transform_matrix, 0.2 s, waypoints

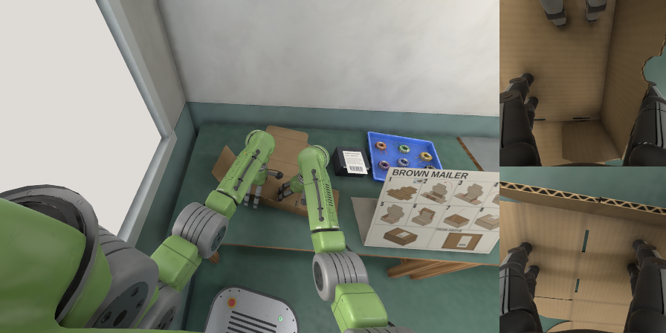R 524 -62 794, 1 0 -100, -14 99 0, 126, tips 18 -75 146, 18 75 147, -18 74 147, -18 -74 146. L 509 103 808, -7 0 -100, -100 5 7, 126, tips 18 74 147, 18 -74 147, -18 -74 146, -18 74 146. Base. Camera 97 19 1530, 58 16 -80, 26 -96 0
right matrix: -0.991 -0.136 0.015 0.524 -0.136 0.991 0.004 -0.062 -0.015 0.002 -1.000 0.794; gripper: 0.126; thumb: 0.018 -0.075 0.146; index: 0.018 0.075 0.147; middle: -0.018 0.074 0.147; ring: -0.018 -0.074 0.146
left matrix: -0.048 -0.996 -0.073 0.509 -0.999 0.048 0.000 0.103 0.004 0.073 -0.997 0.808; gripper: 0.126; thumb: 0.018 0.074 0.147; index: 0.018 -0.074 0.147; middle: -0.018 -0.074 0.146; ring: -0.018 0.074 0.146
base: 0.000 0.000 0.000

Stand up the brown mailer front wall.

right matrix: -0.990 -0.141 0.002 0.519 -0.141 0.990 0.003 -0.063 -0.003 0.003 -1.000 0.776; gripper: 0.120; thumb: 0.018 -0.058 0.151; index: 0.018 0.058 0.152; middle: -0.018 0.064 0.150; ring: -0.018 -0.067 0.150
left matrix: -0.047 -0.997 -0.061 0.504 -0.999 0.047 0.001 0.104 0.002 0.061 -0.998 0.791; gripper: 0.118; thumb: 0.019 0.071 0.148; index: 0.018 -0.073 0.147; middle: -0.018 -0.073 0.147; ring: -0.018 0.072 0.147
base: 0.000 0.001 0.000
